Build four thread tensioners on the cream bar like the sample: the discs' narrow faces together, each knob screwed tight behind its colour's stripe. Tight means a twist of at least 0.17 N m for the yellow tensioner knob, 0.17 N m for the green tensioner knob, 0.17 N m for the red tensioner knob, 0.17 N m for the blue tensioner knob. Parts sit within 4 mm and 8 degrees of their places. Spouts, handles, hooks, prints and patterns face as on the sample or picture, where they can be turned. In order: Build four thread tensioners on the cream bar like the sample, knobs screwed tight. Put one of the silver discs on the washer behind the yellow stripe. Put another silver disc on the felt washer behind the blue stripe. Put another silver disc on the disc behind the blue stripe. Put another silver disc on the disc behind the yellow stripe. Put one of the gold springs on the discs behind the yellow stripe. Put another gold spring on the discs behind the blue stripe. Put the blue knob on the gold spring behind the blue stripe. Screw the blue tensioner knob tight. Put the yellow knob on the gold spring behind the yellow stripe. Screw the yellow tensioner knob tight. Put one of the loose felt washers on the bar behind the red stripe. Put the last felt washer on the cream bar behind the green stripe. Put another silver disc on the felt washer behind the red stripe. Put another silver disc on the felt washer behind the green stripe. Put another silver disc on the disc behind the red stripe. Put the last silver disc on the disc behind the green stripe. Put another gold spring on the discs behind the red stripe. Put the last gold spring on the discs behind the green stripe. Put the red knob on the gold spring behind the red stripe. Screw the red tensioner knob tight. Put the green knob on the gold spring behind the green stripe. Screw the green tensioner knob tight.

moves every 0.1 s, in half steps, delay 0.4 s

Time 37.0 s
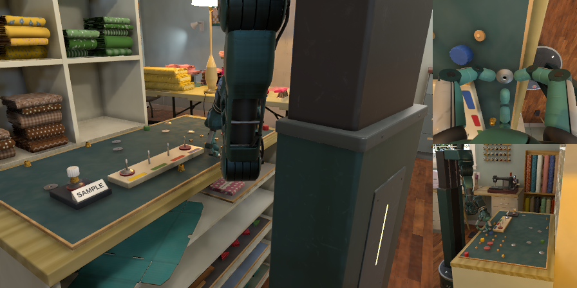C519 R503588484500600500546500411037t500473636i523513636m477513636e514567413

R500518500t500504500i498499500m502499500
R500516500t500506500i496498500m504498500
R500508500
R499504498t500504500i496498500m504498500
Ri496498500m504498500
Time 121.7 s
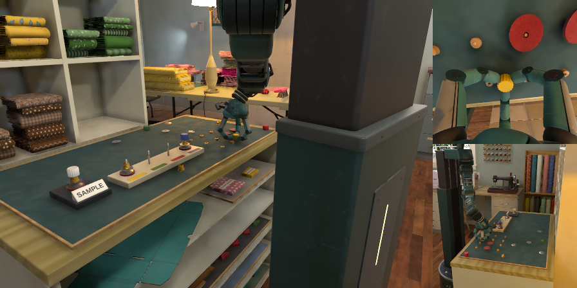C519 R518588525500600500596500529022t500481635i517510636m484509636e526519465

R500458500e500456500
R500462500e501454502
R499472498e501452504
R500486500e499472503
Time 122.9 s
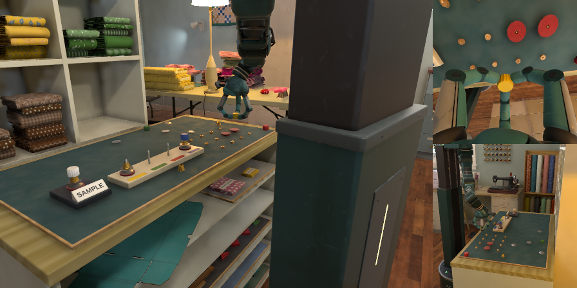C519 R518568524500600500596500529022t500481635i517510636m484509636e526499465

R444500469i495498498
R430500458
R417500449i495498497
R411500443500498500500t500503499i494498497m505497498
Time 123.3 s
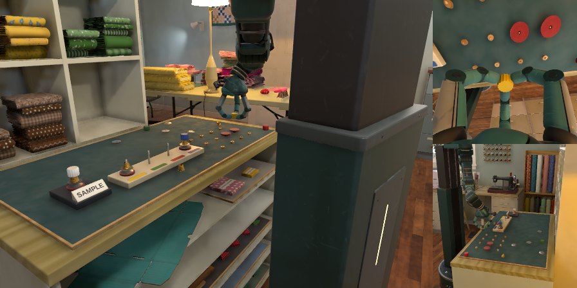C519 R516568523500600500596500529022t500481635i517510636m484509636e524504463

R413498442500496500500i494497496m505497497
R415498438498496501500
R416500437498494501500t500503498i494497496
R418500436500492500500i494497497
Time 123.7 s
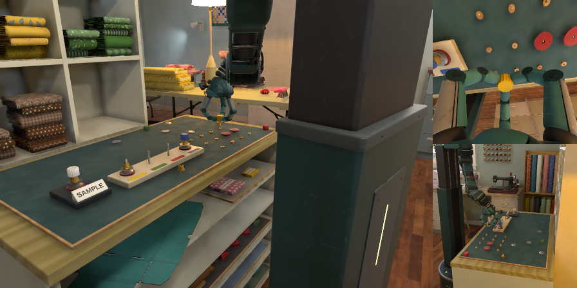C519 R501568514500600500596500529022t500481635i517510636m484509636e516518454

R420500432500492500500i494497497
R423500429498490501500i494497497
R425500425498490501500i494497497
R430502421500490500500
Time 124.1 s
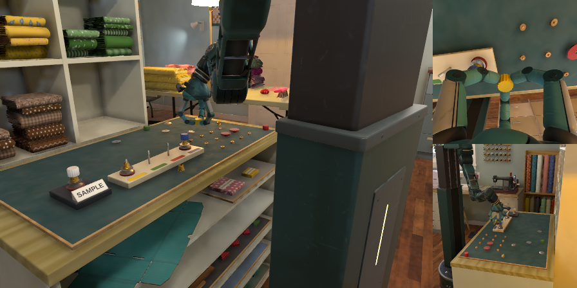C519 R484568503500600500595500532021t500481635i517510635m484509636e507527444

R433502419500488500500
R438502416498488501500
R442502414498488501500i494498496
R447504411498486501500i493498496
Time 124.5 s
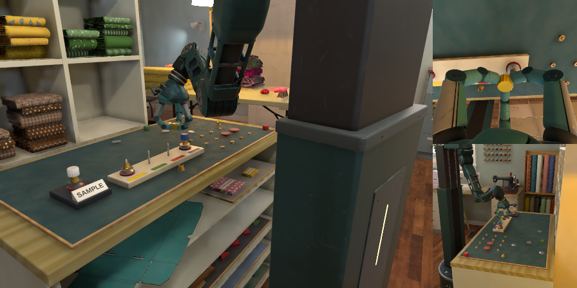C519 R464568485500600500592500539021t500481635i517510636m484509636e500534434

R452504407498486501500
R460506409500488500500i494498497
R466508415500488500500i494498497
R475512428498488501500i493498497
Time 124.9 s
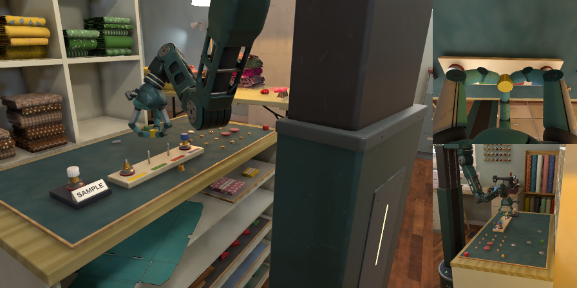C519 R450568467500600501588499547021t500481635i517510636m484509636e495538423

R483514444498492501500i493498496
R493518467i493498496
R498520487500498500500i493498496
R499514498i493498496
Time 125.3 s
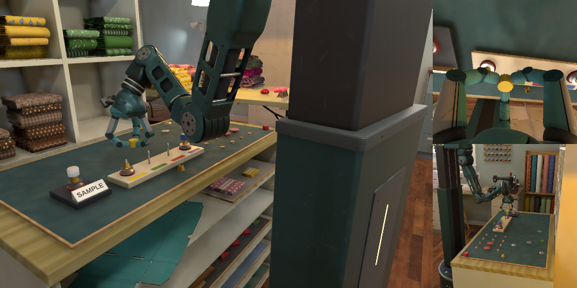C519 R441570447501600501583499556021t500481635i517510635m484509636e494542412

R500506500i493498496
R500500500498500501500i493498496
Ri493498496
Ri493498496
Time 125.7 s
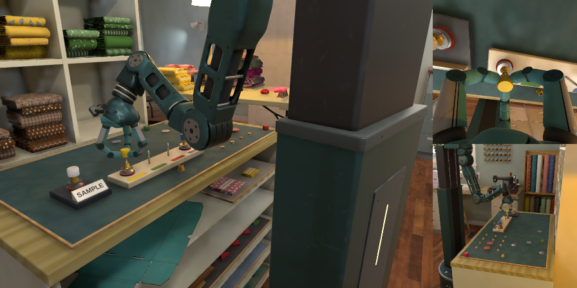C519 R438573439501600501581499559021t500481635i517510635m484509636e495544407

Ri493498496
Ri493498496
Ri493498496
Ri493498496
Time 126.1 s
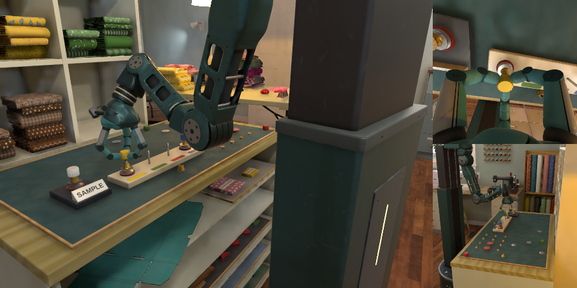C519 R438574439500600500580500560021t500481635i517510635m484509636e495544407

R502504499i493498496m506497497
R502508499i493498496
R502508499500506500500i493498496
R500508500500516500500i493498496
R500506500500522500500i493498496
R500506500500524500500i493498497
R500506500500524500500i493498497
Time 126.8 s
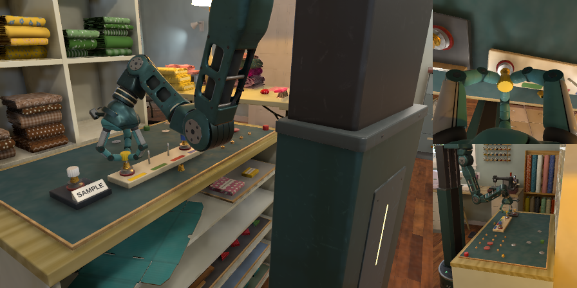C519 R439575439500600500581500559021t500481635i517510635m484509636e496544407

R502506499500520500500i493498497
Rt500503499i493498497
R502506499500504500500i493498497
Ri493498497
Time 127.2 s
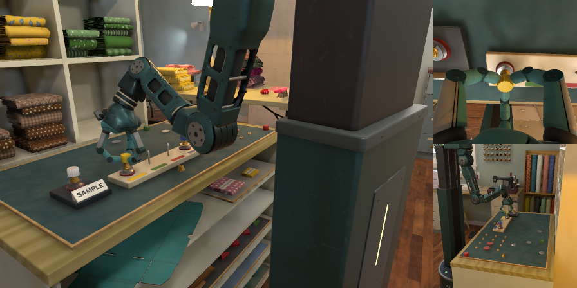C519 R438576439500600500588500547021t500481635i517510635m484509636e497545405

Ri493499497
R500500500500500500500i493499497
Ri493499497
Ri493499497
